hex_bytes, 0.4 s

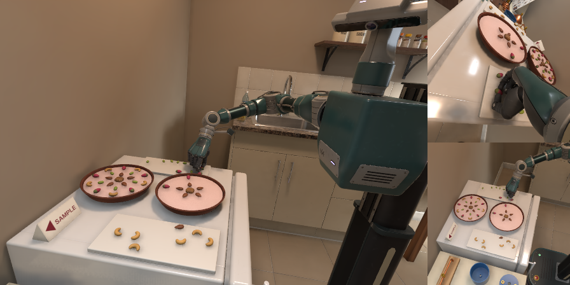R -16 423 833, 0 100 2, -37 2 -93, 3, tips 18 33 105, 18 58 107, 6 43 72, -9 40 64, -21 39 58. Base. Camera 432, 3 33 94, 100 -9 0

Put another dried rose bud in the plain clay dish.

8D295F67D7FC80A870FFF80081E7F68027E68028018027D37F48027DF7F98107ED800800800
